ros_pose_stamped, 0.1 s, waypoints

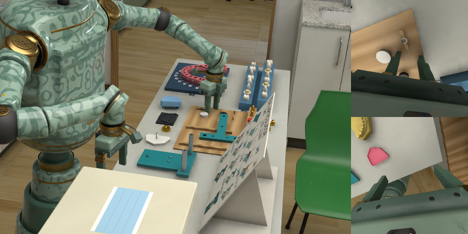R 381 -278 121, 0 0 -100, 0 -100 0, 110. L 417 449 20, 0 1 -100, 34 94 0, 40. Base. Camera 1062 -1510 974, -34 83 -44, 92 40 4
right_pose: {position: {x: 0.3812, y: -0.2783, z: 0.1207}, orientation: {x: -1.000, y: 0.000, z: 0.000, w: 0.000}}
right_gripper: {position: 0.1100}
left_pose: {position: {x: 0.4174, y: 0.4491, z: 0.0205}, orientation: {x: -0.171, y: -0.985, z: -0.003, w: 0.002}}
left_gripper: {position: 0.0398}
base: {forward: 0.0000, left: 0.0000, turn_left: 0.000}

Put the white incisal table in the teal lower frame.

right_pose: {position: {x: 0.3818, y: -0.2787, z: 0.1213}, orientation: {x: -1.000, y: 0.000, z: 0.000, w: 0.000}}
left_pose: {position: {x: 0.4171, y: 0.4489, z: 0.0214}, orientation: {x: -0.171, y: -0.985, z: 0.003, w: 0.000}}
left_gripper: {position: 0.0476}
base: {forward: -0.0001, left: 0.0002, turn_left: 0.000}
